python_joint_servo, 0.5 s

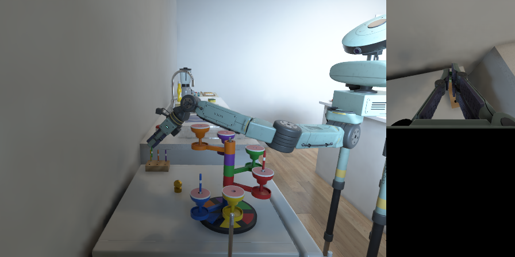R joints -34 95 76 63 104 62 -17, 1031 -4 979, 68 -17 -71, -24 -97 0, 4. Torso joints 604. Base. Camera 867 972 1292, -1 -97 -25, -100 1 0
arm.servo_j([-0.601, 1.656, 1.320, 1.098, 1.818, 1.078, -0.292])
arm.gripper.move(0.004)
torso.move(0.604)
base.move(0.000, 0.000, 0.000)

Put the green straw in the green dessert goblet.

arm.servo_j([-0.901, 1.749, 1.253, 1.553, 1.826, 1.230, -0.607])
arm.gripper.move(0.000)
